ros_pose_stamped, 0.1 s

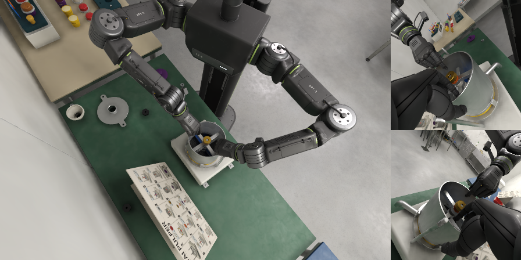R 397 65 985, 1 -1 -100, 10 100 -1, 32, tips 12 9 104, 13 71 105, 6 36 61, -9 35 53, -19 33 48. L 412 217 985, 0 0 -100, 10 100 0, 11, tips 13 -22 105, 13 -56 105, 6 -36 59, -9 -35 53, -18 -32 48. Base. Camera 711 188 1844, -35 -12 -93, -49 87 7
right_pose: {position: {x: 0.3969, y: 0.0648, z: 0.9849}, orientation: {x: 0.050, y: 0.999, z: -0.003, w: 0.004}}
right_gripper: {position: 0.0320}
right_thumb: {thumb_x: 0.0124, thumb_y: 0.0087, thumb_z: 0.1044}
right_index: {index_x: 0.0127, index_y: 0.0705, index_z: 0.1051}
right_middle: {middle_x: 0.0056, middle_y: 0.0362, middle_z: 0.0610}
right_ring: {ring_x: -0.0088, ring_y: 0.0352, ring_z: 0.0532}
right_little: {little_x: -0.0187, little_y: 0.0334, little_z: 0.0481}
left_pose: {position: {x: 0.4116, y: 0.2169, z: 0.9851}, orientation: {x: 0.050, y: 0.999, z: 0.002, w: 0.002}}
left_gripper: {position: 0.0114}
left_thumb: {thumb_x: 0.0130, thumb_y: -0.0222, thumb_z: 0.1048}
left_index: {index_x: 0.0127, index_y: -0.0565, index_z: 0.1049}
left_middle: {middle_x: 0.0057, middle_y: -0.0360, middle_z: 0.0589}
left_ring: {ring_x: -0.0086, ring_y: -0.0346, ring_z: 0.0533}
left_little: {little_x: -0.0181, little_y: -0.0324, little_z: 0.0485}
base: {forward: 0.0000, left: 0.0000, turn_left: 0.000}

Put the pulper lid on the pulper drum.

right_pose: {position: {x: 0.3968, y: 0.0648, z: 0.9851}, orientation: {x: 0.050, y: 0.999, z: -0.003, w: 0.004}}
right_gripper: {position: 0.0334}
right_thumb: {thumb_x: 0.0125, thumb_y: 0.0075, thumb_z: 0.1043}
right_index: {index_x: 0.0128, index_y: 0.0712, index_z: 0.1050}
right_middle: {middle_x: 0.0056, middle_y: 0.0363, middle_z: 0.0615}
right_ring: {ring_x: -0.0088, ring_y: 0.0342, ring_z: 0.0547}
right_little: {little_x: -0.0176, little_y: 0.0334, little_z: 0.0493}
left_pose: {position: {x: 0.4115, y: 0.2168, z: 0.9852}, orientation: {x: 0.050, y: 0.999, z: 0.002, w: 0.002}}
left_gripper: {position: 0.0111}
left_thumb: {thumb_x: 0.0131, thumb_y: -0.0224, thumb_z: 0.1048}
left_index: {index_x: 0.0126, index_y: -0.0563, index_z: 0.1048}
left_middle: {middle_x: 0.0052, middle_y: -0.0360, middle_z: 0.0613}
left_ring: {ring_x: -0.0086, ring_y: -0.0345, ring_z: 0.0547}
left_little: {little_x: -0.0178, little_y: -0.0325, little_z: 0.0489}
base: {forward: -0.0001, left: 0.0001, turn_left: 0.000}
